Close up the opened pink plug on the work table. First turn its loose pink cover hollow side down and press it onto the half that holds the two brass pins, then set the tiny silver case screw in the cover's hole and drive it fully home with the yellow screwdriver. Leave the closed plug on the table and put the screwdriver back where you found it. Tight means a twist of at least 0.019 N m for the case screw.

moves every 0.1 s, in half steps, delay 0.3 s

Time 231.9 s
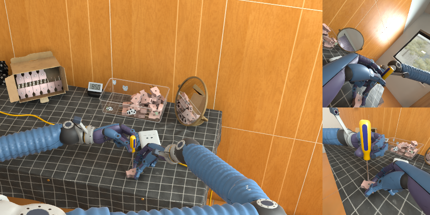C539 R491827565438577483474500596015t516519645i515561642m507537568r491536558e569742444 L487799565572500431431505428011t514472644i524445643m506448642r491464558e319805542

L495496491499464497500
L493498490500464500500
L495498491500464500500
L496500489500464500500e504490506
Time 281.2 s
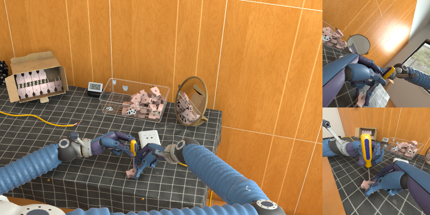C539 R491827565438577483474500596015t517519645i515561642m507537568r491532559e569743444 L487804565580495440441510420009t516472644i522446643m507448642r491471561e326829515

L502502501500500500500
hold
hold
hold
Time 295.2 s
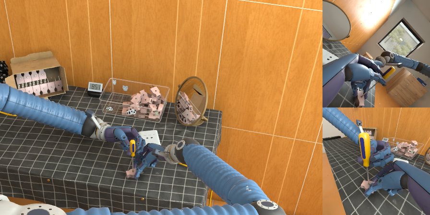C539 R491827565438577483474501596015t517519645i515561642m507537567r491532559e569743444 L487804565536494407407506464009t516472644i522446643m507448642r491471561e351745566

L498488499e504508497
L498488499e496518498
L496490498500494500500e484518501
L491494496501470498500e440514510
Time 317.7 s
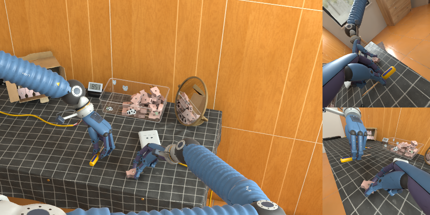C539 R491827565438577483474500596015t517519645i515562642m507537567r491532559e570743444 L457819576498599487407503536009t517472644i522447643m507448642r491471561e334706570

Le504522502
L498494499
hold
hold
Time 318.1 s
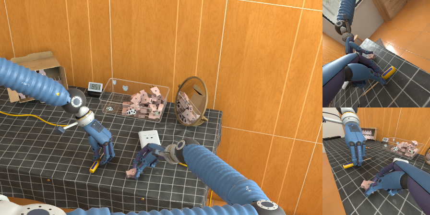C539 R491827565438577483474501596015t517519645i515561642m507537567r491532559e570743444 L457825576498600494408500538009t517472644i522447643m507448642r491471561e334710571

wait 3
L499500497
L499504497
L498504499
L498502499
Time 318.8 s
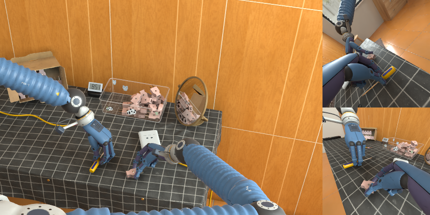C539 R491827565438577483474500596015t517519645i515561642m507537567r491532559e570743444 L457825576498600494408500538009t517472644i522447643m507448642r491471561e334710571

L498502499
hold
L498500499
hold
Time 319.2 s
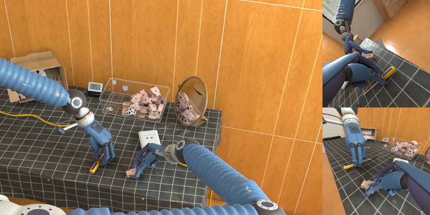C539 R491827565438577483474501596015t517519645i515561642m507537567r491532559e570743444 L457827576498600494408500538009t517472644i522447643m507448642r491471561e334711571

L499500497
R498496499 L498496499
L498496499
hold
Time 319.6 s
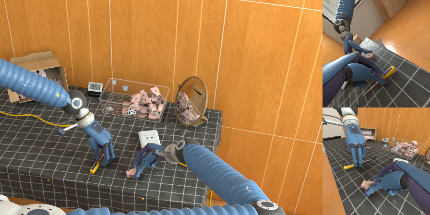C539 R491827565438577483474500596015t517519645i515561642m507537567r491532559e570743444 L457827576498600494408500538009t517472644i522447643m507448642r491471561e334712571

hold
hold
hold
Lt501486499i499509496m500506497
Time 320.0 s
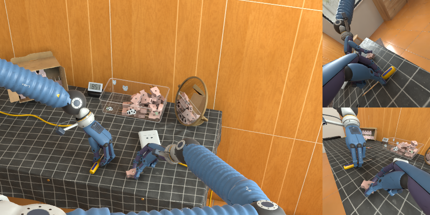C539 R491827565438577483474501596015t517519645i515561642m507537567r491532559e570743444 L457827576498600494408500538009t517472644i522447643m507448642r491471561e334712571

Lt500499500i500501500m500501500
Lt500501500i500499500m500499500
hold
Lt500501500i500499499m500499499
Li500499500
Lt500504500i499496500m500496500
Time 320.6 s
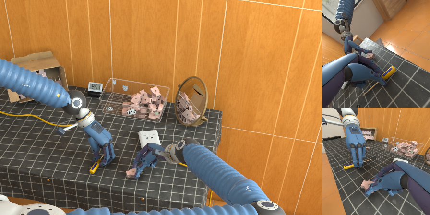C539 R491827565438577483474501596015t517519645i515561642m507537567r491532559e570743444 L457827576498600494408500538012t517474644i522446643m507447642r491471561e334711571

Lt499509500i500491500m500490500r500499504
Lt498512500i501490500m499489501r500499506
Lt498507500r500499506
Lt499501500i501497499r500499505
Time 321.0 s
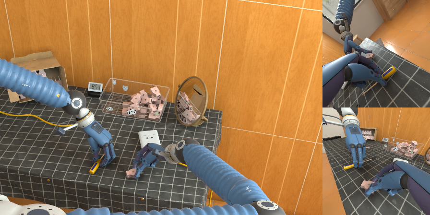C539 R491827565438577483474501596015t517519645i515561642m507537567r491532559e570743444 L457827576498600494408500538017t517476644i522443643m507444642r491471561e334711571

hold
Lr500499502
hold
hold
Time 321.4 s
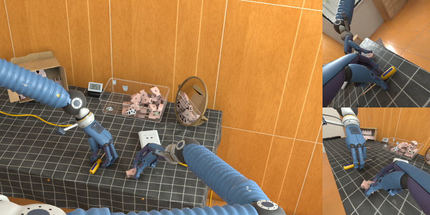C539 R491827565438577483474500596015t517519645i515561642m507537567r491532559e570743444 L457827576498600494408500538035t515484644i523434642m506434642r491469569e334711571

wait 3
L491494481506498501500i500499500e500498500
L486492465511498501500t500494501i500502500m500503499e492482498
L485494462512498499500t500499500i500501500m500502500e496480498
L488500470507498499500t500498500m500502499e505486498
L493502481t500491500i500504499m500504499r500499498e507496499
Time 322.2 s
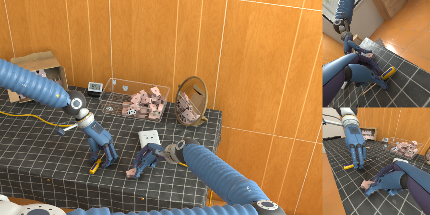C539 R491827565438577483474501596015t517519645i515561642m507537567r491532559e570743444 L457827575497600496407499538034t515483644i523434642m506434642r491469570e334711571

Lt500500499i501500500m500501500r500500501e506508501
Lt500502500i500500501m500499501r500500501
Li500499501
hold
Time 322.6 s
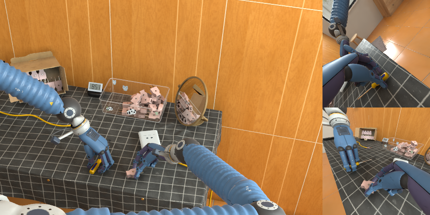C539 R491827565438577483474500596015t517519645i515561642m507537567r491532559e569743444 L454827569498600501407498537027t515479645i523436642m506437641r491468570e333705570

Lt500501500
Lt500499500i500502500m500502500
Lt500496500i500505500m500505500
Li500505500m500505500
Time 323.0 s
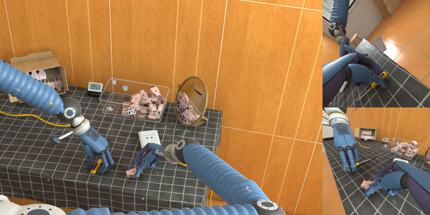C539 R491827565438577483474501596015t517519645i515561642m507537567r491532559e570743444 L454827569498600501407498537029t515481645i524436642m506437642r491468571e333705570

Lt500496500i500505500m500505500
Lt500496500i500505500m500505500
Li500505500m500505500
Lt500501500i500506500m500502500
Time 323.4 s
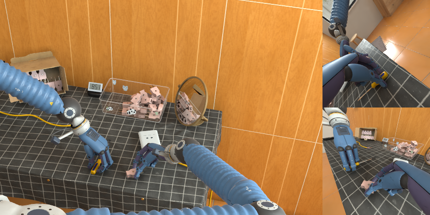C539 R491827565438577483474501596015t517519645i515561642m507537567r491532559e570743444 L454827569498600501407498537022t515478645i524441642m506441642r491468571e333706570

Lt500490500i499505498m500504498r500500499
Lt501477499i498508496m500509495r500500496
Lt502466497i497511494m499512493
Lt503469497i498512494m499513493r500500496
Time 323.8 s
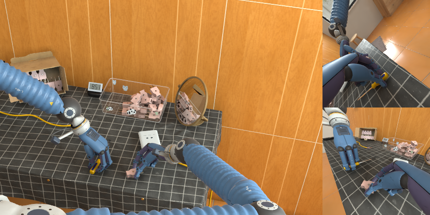C539 R491827565438577483474501596015t517519645i515561642m507537567r491532559e570743444 L454827569498600501407498537017t515478645i524446643m506445643r491468571e333706570

Lt503469496i498515494m499514493r500499496
hold
Lr500499497
Lr500499497
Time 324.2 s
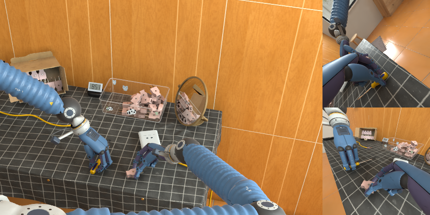C539 R491827565438577483474501596015t517519645i515561642m507537567r491532559e570743444 L454827569498600501407498537013t514473645i524445642m506445642r491468566e333705570

hold
Lm500515493r500499497
hold
Lr500499497
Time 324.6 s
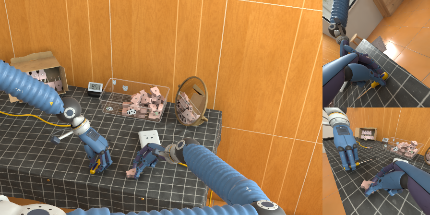C539 R491827565438577483474501596015t517519645i515561642m507537567r491532559e570743444 L454827569498600501407498537013t514473644i525445642m506445642r491467562e333705570

hold
Lt504470497r500498499
hold
hold
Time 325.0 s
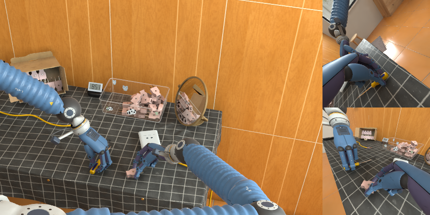C539 R491827565438577483474501596015t517519645i515561642m507537567r491532559e570743444 L454827569498600501407498537013t514473644i525445642m507445642r491466558e333705570

Lt504470497r500503501
Li496515493
Lr500503501
Lr500503502
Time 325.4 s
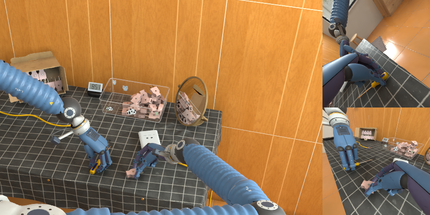C539 R491827565438577483474501596015t517519645i515561642m507537567r491532559e570743444 L454827569498600501407498537013t515473645i525445642m507445642r491464558e333705570

Lr500503502
Lr500503502
hold
hold
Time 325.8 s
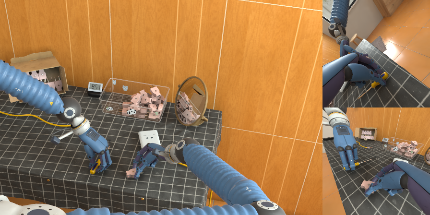C539 R491827565438577483474501596015t517519645i515561642m507537567r491532559e570743444 L454827569498600501407498537013t515473645i524445642m507445642r491469560e333705570

hold
L498490499
L498482499
L498472499
L499464497500498500500
L506458496487494499500
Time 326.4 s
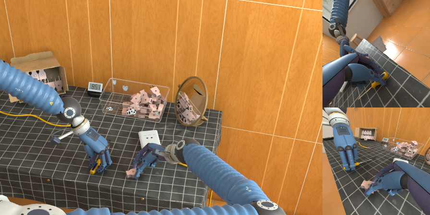C539 R491827565438577483474501596015t517519645i515561642m507537567r491532559e570743444 L454827569498600501407498537013t515473645i524445642m507445642r491471561e333705570

L515456496473488496500
L518458495465484495500
L519456493462484496500
L519456493464484496500
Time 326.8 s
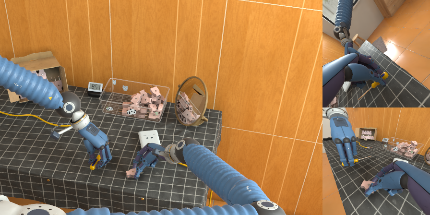C539 R491826565438577483474500596015t517519645i515561642m507537567r491532559e570743444 L455820568498600498406499535013t515473645i524445642m507445642r491471561e331702570

L519458493464484496500
L518460491465482495500
L517462488465482495500
L518462484465484495500
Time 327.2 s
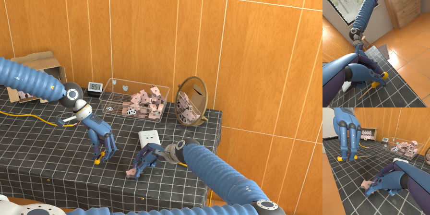C539 R491827565438577483474501596015t517519645i515561642m507537567r491532559e570743444 L460812566502596472403509523013t515473645i524445642m507445642r491471561e326712571

L519462483465484495500
L518466484464484496500
L517468488464484496500
L516472490463484494500e493562497
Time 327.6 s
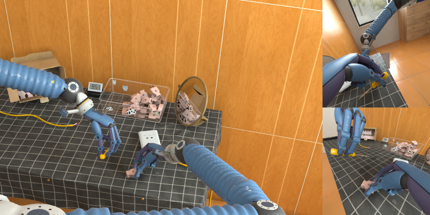C539 R491827565438577483474501596015t517519645i515561642m507537567r491532559e570743444 L464803563510586450402516508013t515473645i524445642m507445642r491471561e323720571

L515474492463482494500e491564496
L513478495465482495500e494560495
L514482498465484495500
L517486501465484495500
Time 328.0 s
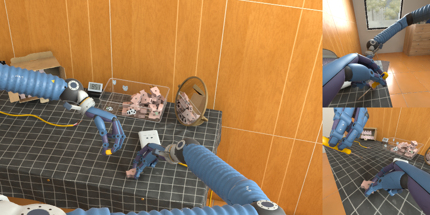C539 R491827565438577483474500596015t517519645i515561642m507537567r491532559e570743444 L469796559519570431402518492013t516473645i524445642m507445642r491471561e321728571

L521488503464484496500
L523490507464484496500
L525492507465482495500
L524498511465482495500
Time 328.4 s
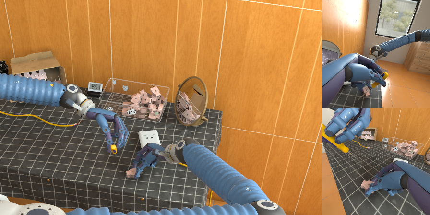C539 R491827565438577483474500596015t517519645i515561642m507537567r491532559e570743444 L472792558529552420404518477013t516473645i524445642m507445642r491471561e319739570

L522498515463482494500
L518502517463484494500
L514504518467484495500
L507500512479490497500
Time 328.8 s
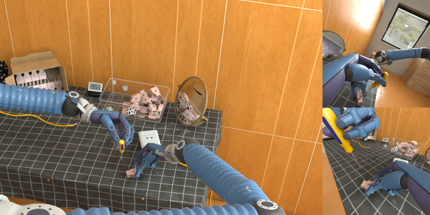C539 R491827565438577483474501596015t517519645i515561642m507537567r491532559e569743444 L479790560541527413409511460013t516473645i524445642m507445642r491471561e320751568

L501498503
hold
hold
hold
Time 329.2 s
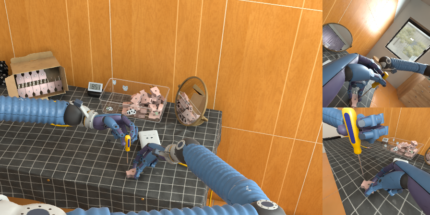C539 R491827565438577483474501596015t517519645i515561642m507537567r491532559e570743444 L483790563551506414414504450013t516473645i524445642m507445642r491471561e321761565

Le505512498
Le505524494
Le505534489
L498494499498496499500
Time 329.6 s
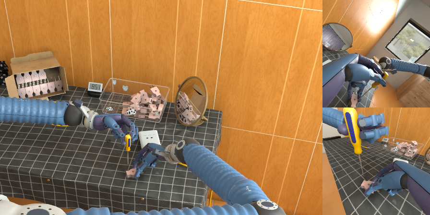C539 R491827565438577483474500596015t517519645i515561642m507537567r491532559e569743444 L483789563551506414414504449013t516473645i524445642m507445642r491471561e321762565

L499498502494486499500
L500502504490476498500e479528488
L497502501492468498500e470528488
L499502493496462498500e465538481
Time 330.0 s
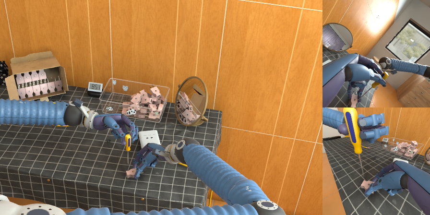C539 R491827565438577483474501596015t517519645i515561642m507537567r491532559e570743444 L483789564552505415414503448013t516473645i524445642m507445642r491471561e320766564

L499500488498460499500
L499500488500460500500
L498502490500460500500
L499500488501460498500
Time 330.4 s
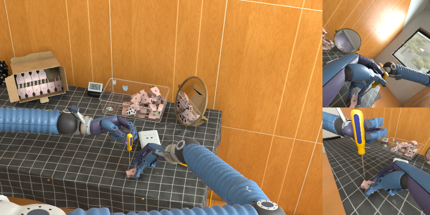C539 R491827565438577483474501596015t517519645i515561642m507537567r491532559e570743444 L484790565569500427427501431013t516473645i524445642m507445642r491471561e313772561

L499500488501460498500
L499500488499460497500e516624410
L499500488499460497500e528620403
L499500488499460497500e539616394
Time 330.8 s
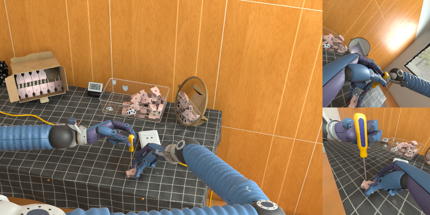C539 R491827565438577483474500596015t517519645i515561642m507537567r491532559e570743444 L485791564587501450450501413013t516473645i524445642m507445642r491471561e307792550

L499500488499460497500e551610387
L499502488501460498500e557598388
L499502488501460498500e561584394
L501500487501460498500e567572395
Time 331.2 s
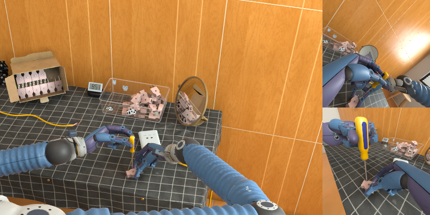C539 R491827565438577483474500596015t517519645i515561642m507537567r491532559e570743444 L486792563597501476476501403013t516473645i524445642m507445642r491471561e311815531

L503502488499458497500e575566392
L503502488499458497500
L503502488501460498500
L503500488501460498500e585536399
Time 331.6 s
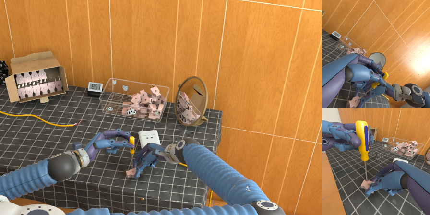C539 R491827565438577483474500596015t517519645i515561642m507537567r491532559e569743444 L485793563600501504504502400013t516473645i524445642m507445642r491471561e321833510

L506500487501458498500e578522424
L506500487501462498500e561506464
L503500493501478498500e535498492
L502500496501492498500e515496501
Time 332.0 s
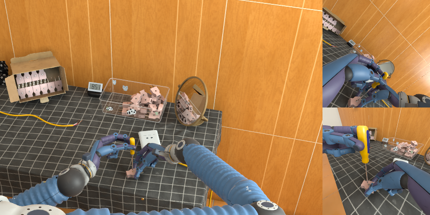C539 R491827565438577483474500596015t517519645i515561642m507537567r491532559e569743444 L485794562595501532532501405013t516473645i524445642m507445642r491471561e336843488

hold
L501496498
hold
hold
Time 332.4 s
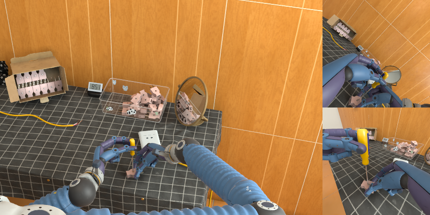C539 R491827565438577483474501596015t517519645i515561642m507537567r491532559e569743444 L486796562587500549549501413013t516473645i524445642m507445642r491471561e343844484

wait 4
L497496501
hold
hold
hold
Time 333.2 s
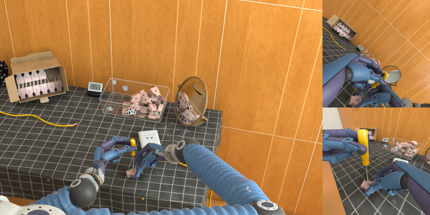C539 R491827565438577483474500596015t517519645i515561642m507537567r491532559e569743444 L486796562587500548548501413013t516473645i524445642m507445642r491471561e344843484

L498496499502500501500
L497496501501500503500
L497496501501500503500
L497496501
L500498500502500501500
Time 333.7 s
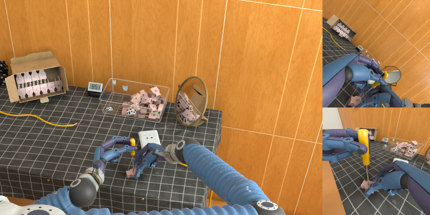C539 R491827565438577483474501596015t517519645i515561642m507537567r491532559e569743444 L486796562587500549549502413013t516473645i524445642m507445642r491471561e343843484

L498498499
L498498499
hold
hold
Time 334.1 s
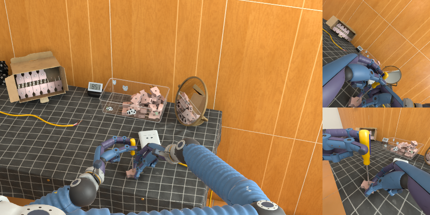C539 R491827565438577483474501596015t517519645i515561642m507537567r491532559e569743444 L486796563587501549548503413013t516473645i524445642m507445642r491471561e343843485

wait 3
L499498497
L499500497
L498502499
L498502499
L498502499
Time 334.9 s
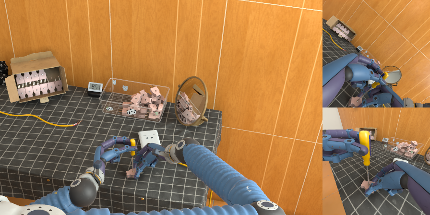C539 R491827565438577483474501596015t517519645i515561642m507537567r491532559e569743444 L486796562587501549548503413013t516473645i524445642m507445642r491471561e343843484

hold
hold
hold
hold
hold
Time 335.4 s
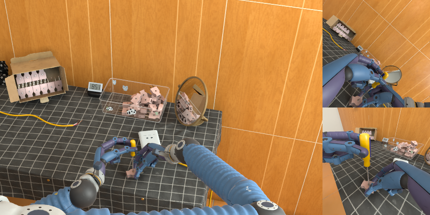C539 R491827565438577483474501596015t517519645i515561642m507537567r491532559e569743444 L486797562587501548548503413013t516473645i524445642m507445642r491471561e343843484

L496500503500514500500
L495500506500528500500e447488552
L491500509500536500500e431480572
L492500507499538502500e431472576
L494500508499540502500e433464581
L496500509500540500500e435456587
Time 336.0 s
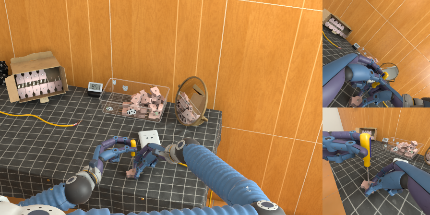C539 R491827565438577483474501596015t517519645i515561642m507537567r491532559e569743444 L486797563593500537537503407013t516473645i524445643m507445642r491471561e338842489

L497500507500538500500e440450587
L495500506499536502500
L497500507499534502500
L497500507500530500500
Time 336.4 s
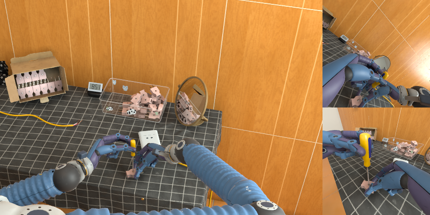C539 R491827565438577483474501596015t517519645i515561642m507537567r491532559e569743444 L486797563599500511511504401013t516473645i524445643m507445642r491471561e324836505

L497500505500526500500
L497500505499524502500
L497500505499524502500
L497500505500524500500
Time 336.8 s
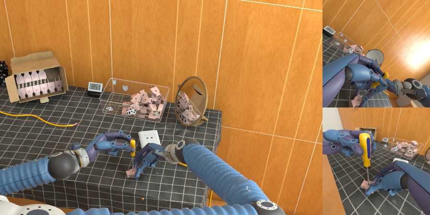C539 R491827565438577483474501596015t517519645i515561642m507537567r491532559e569743444 L486797564599500489489504401013t516473645i524445642m507445642r491471561e315825520

L498500504500522500500
L498500504501522503500
L498500504501522503500
L500500504499522502500
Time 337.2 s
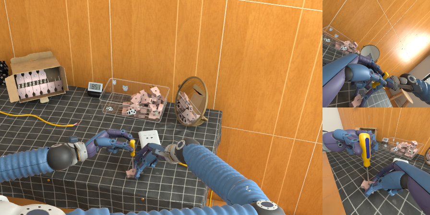C539 R491827565438577483474501596015t517519645i515561642m507537567r491532559e569743444 L486797564596500473473503404013t516473645i524445642m507445642r491471561e310816531

L501500503500522500500
L500500504500522500500
L498500504499522502500
L497500505499522502500
